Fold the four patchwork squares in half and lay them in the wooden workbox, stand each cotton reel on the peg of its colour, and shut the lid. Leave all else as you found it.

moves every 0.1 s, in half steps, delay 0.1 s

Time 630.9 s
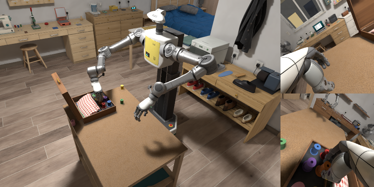C536 R419738558500600500540500408022t515530634i525568636m507570635r489563631e418684667 L504714481489599500578509562050t513482634i525417636m507417635r489416631e610633518

R502510504t501514496
R501510503t501514496
R501508503t501514496
Rt501514496
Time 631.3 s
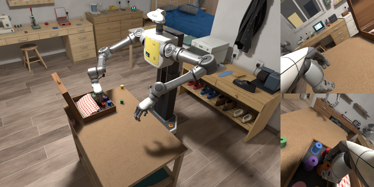C536 R420741558500600500540500408022t515530634i525568636m507570635r489563631e419686667 L504714481489599500578509562050t513482634i525417636m507417635r489416631e610633518

Rt501514496
Rt501514496
Rt501514496
Rt500509498i499494498m500497499
Rt500502500i500499500m500499500
R501496503498500499500t500499500i500501500m500501500
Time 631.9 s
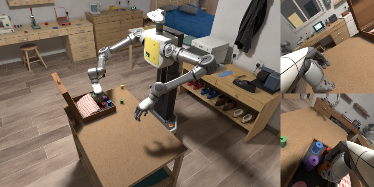C536 R420742558500600500540500408022t515530634i525568636m507570635r489563631e419686667 L504714481489599500578509562050t513482634i525417636m507417635r489416631e610633518

Rr500501500
R501498503i500501500m500501500r500502500
Rt500499500i500501500m500501500
Rt499497500i500504500m500504500r500504500
